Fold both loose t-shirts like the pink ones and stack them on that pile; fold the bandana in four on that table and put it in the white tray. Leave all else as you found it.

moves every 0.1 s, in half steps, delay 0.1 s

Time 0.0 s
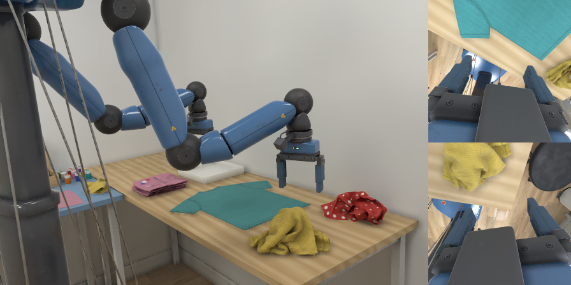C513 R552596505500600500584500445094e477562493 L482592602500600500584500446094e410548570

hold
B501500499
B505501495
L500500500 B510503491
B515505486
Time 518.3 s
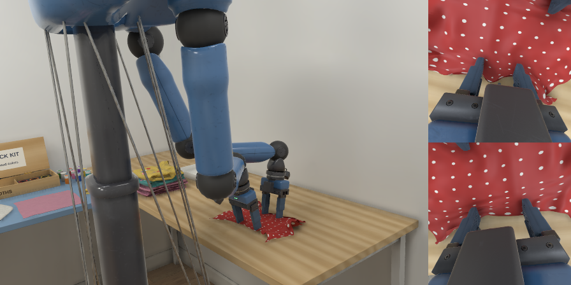C513 R520647568516598513563500422077e496579483 L542647585485598486431500573054e474575577

R499506487501486502500 L507506517500488500509
R500508488500486500500 L507506517500488500500
R502508487500486500500 L506508518500488500500
R501508486501486502500 L506508518500488500500
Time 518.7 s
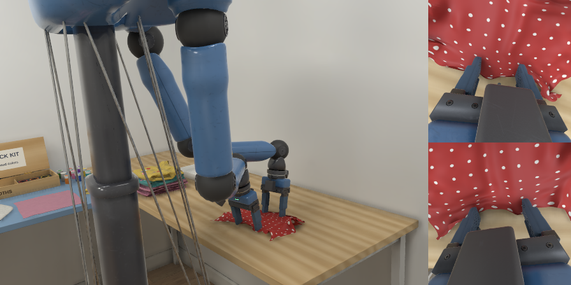C513 R519647566515598515571500429077e495579480 L544647588486598484425500566063e476574579

R503508485501486502500 L506508518498488501505
R503508485498486501500 L504508519498486501500
R503508485499486503500 L504508519500486500503
R504508484501486502500 L504508519500488500500
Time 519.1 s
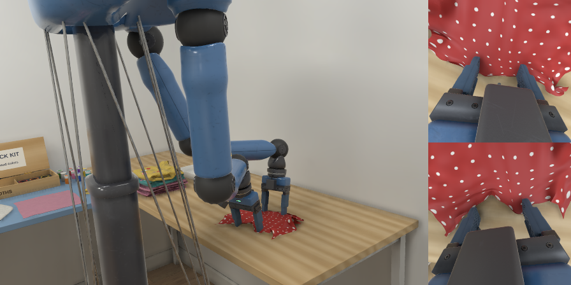C513 R519647563513598516578499438077e495579477 L545647591488598483419500558070e477574580

R504510484501486502500 L502510520500488500503
R505510485501486502500 L502508520500486500500
R506510483499486503500 L500508519500488500500
R506508483499486503500 L501508521500488500500
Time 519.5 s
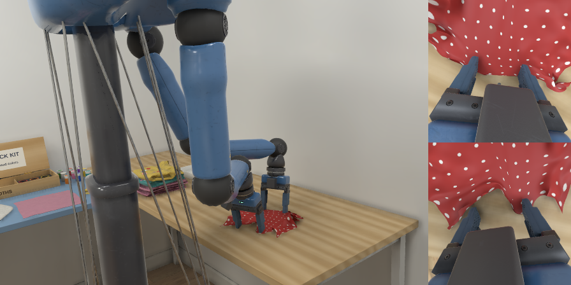C513 R520647560512598518584500446077e494579473 L546647595489598482414500551073e478573582

R507508484501486502500 L501508521500486500505
R509510483501486502500 L500508519500486500500
R509510483499486503500 L498508520500488500503
R508510482499486503500 L498508520500488500500
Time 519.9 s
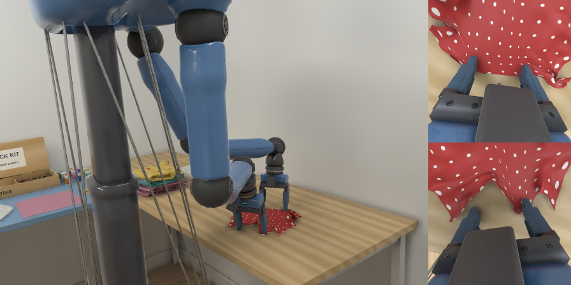C513 R522647557510598519590500456077e493579471 L546647599491598481409500542080e478573583

R509508483499486503500 L498508520500486500503
R510510482499486503500 L496508521500486500500
R510510482499486503500 L496510521500486500504
R510510482499486503500 L495508519500488500500
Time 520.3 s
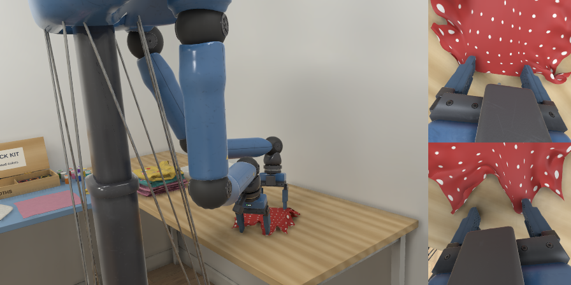C513 R524647554508598520594499466077e492579469 L545647603493598480406500533085e477573584

R513510483499486503500 L493508520500488500503
R513510483499488503500 L493508520500486500500
R513510483499488503500 L493510520500486500503
R513510483499486503500 L492510518500486500500
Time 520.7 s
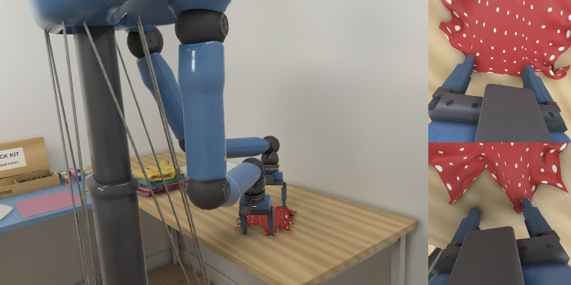C513 R526647551506598520597499476077e491579467 L544647607495598480403500524090e477573585

R511510484499488503500 L491508517500488500500
R509510488499492503500 L494510513500492500500
R507510491499494503500 L495510508500496500500
hold
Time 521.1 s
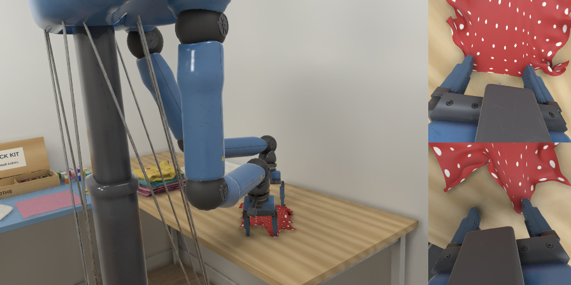C513 R528647548504598521599499484077e490579466 L543647609496598479401500517090e475574586

hold
hold
hold
hold
R499496498 L499494503
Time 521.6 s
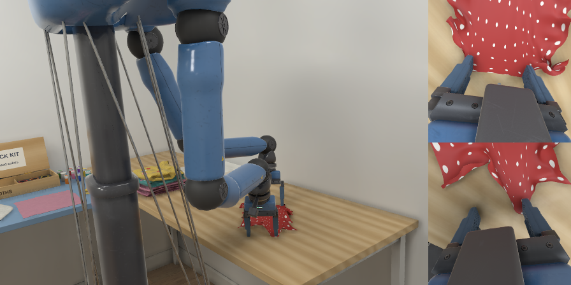C513 R529647548504598521599499485077e490579466 L543647610497598480401500516090e475574586

R501480497 L497480502498498501500
R508466502499490503500 L494466501499488498500
R514464504499478503500 L486464499500478500500
R526468508500472500500 L473468497500470500500
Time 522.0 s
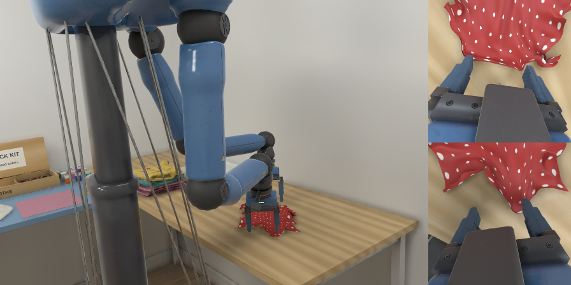C513 R530643548501598520600501490077e490579466 L542642610498598479401500510091e473575585

R535474512500468500500 L465476495500466500497
R537484515500466500500 L464484491500466500500
R535490519500466500493 L470492488500468500500
R531494521500468500500 L473496486498468501490
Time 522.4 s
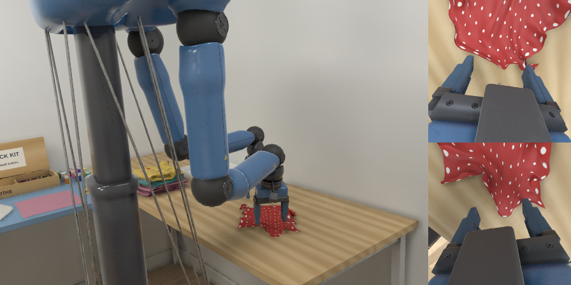C513 R537638551496598520599501515077e493579473 L534637608503598479401500485088e464577581

R528496523500468500487 L475496485498466501480
R527496521499468498500 L476496484500466500500
R524496521499468498486 L476498484500466500490
R522498522500468500500 L476498484500468500500
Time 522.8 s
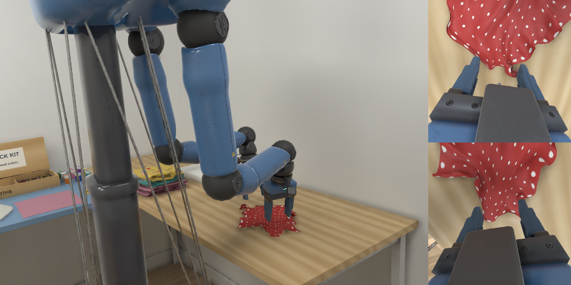C513 R543637556492598518592501539058e499579481 L529636605509598481408500460061e456579577

R522498522500468500496 L479498484500468500493
R520498523500466500500 L483500487500466500500
R518498522500466500500 L483500487500466500500
R517500520500468500500 L485500486500468500500
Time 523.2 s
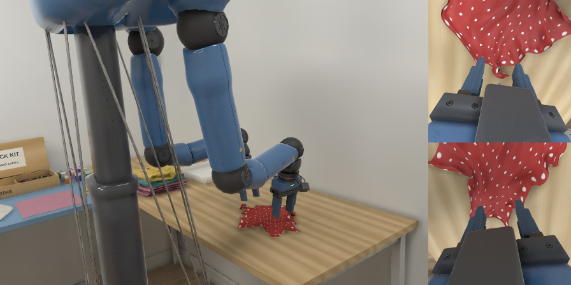C513 R548636561487598516579501561054e505578488 L524636602514598484422500438051e448579572

R515500521500468500500 L486502485500468500500
R512500523500468500500 L490502483500466500500
R507502524499468498500 L492502482500466500500
R505504525499468498500 L495502480500466500500
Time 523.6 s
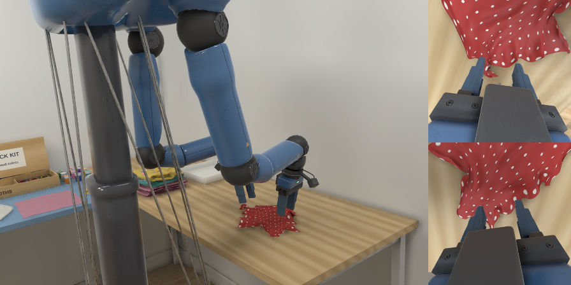C513 R551637566483598512561501579054e511575496 L522636598517598488440500420051e442579569

R506502526500468500500 L497504479498466501500
R505502527500466500500 L498504480500468500500
R502504527500468500500 L498504480500468500500
R501504525500472500500 L499504482500470500500
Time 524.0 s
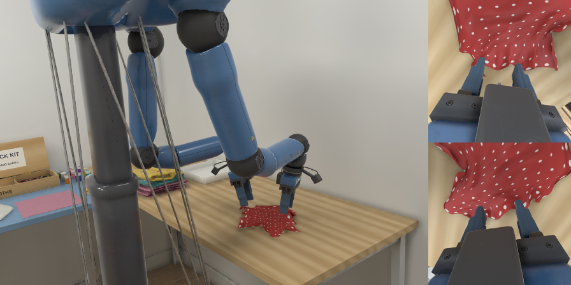C513 R552637572481598507539501592054e515572503 L521637594519598492463500407051e437579567

R502504522500474500500 L501504483499474498500
R501504518500480500500 L501506486499480498500
R498504513500488500500 L501504490500486500500
R499502505500494500500
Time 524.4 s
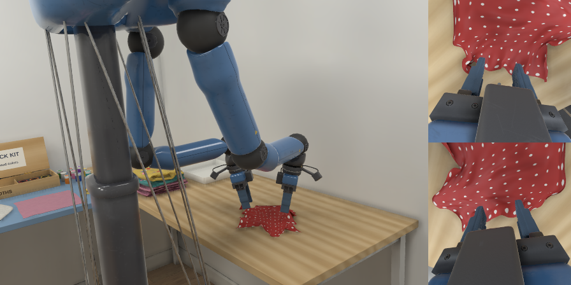C513 R552638576480598503523501597054e519569509 L521638591521598496480500402051e433578567

hold
L500500500
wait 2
R503502498500498500500 L499504498500502500500
R509506495500496500497 L498508497500504500500
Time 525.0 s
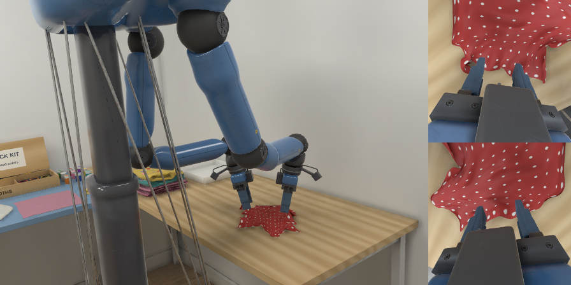C513 R552639577480598503521501598054e519568510 L521639590521598496482500402051e433578567

R512512493503494501500 L497512495500506500500
R513516490503492501500 L497516495500508500497
R511518491502492499500 L498518497500508500500
R506518494502492499500 L498518497501506502500
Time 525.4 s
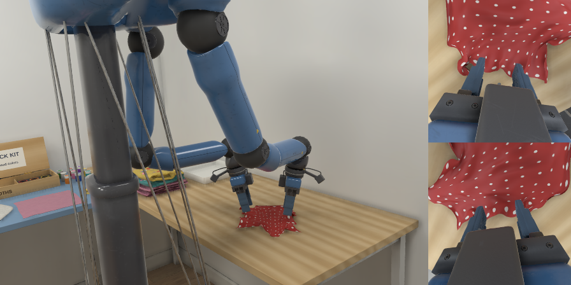C513 R554641575480598503516500599054e520568510 L521641589521598495477500403051e433578567

R502518496 L499518498
R500516500 L500516500500502500500
R500512500 L500512500
R500508500 L500508500
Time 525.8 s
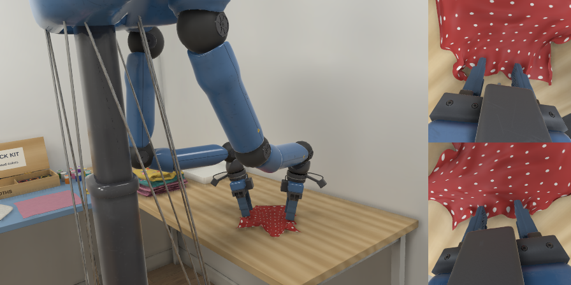C513 R555645575480598503513500599051e521568511 L521645589520598495474500403048e433578567

R500504500500500500497
R500500500500500500497
R500500500500500500497 L500500500
hold
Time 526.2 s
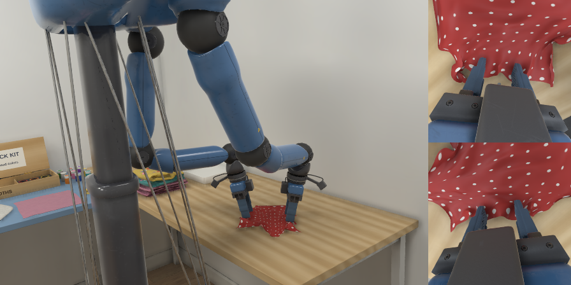C513 R555646575480598503513500599050e521567511 L521646589520598495474500403048e434578567

hold
hold
R498502501 L500502500
R498510501 L500506500
R497514499 L500508500
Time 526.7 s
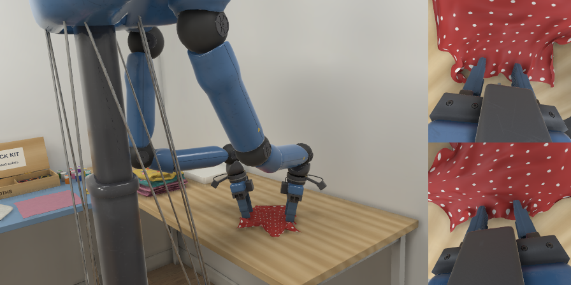C513 R555647575480598503513500599048e521567511 L521647589520598495474500403048e434578567

R497510499 L500506500
L500506500
hold
R499508498
hold
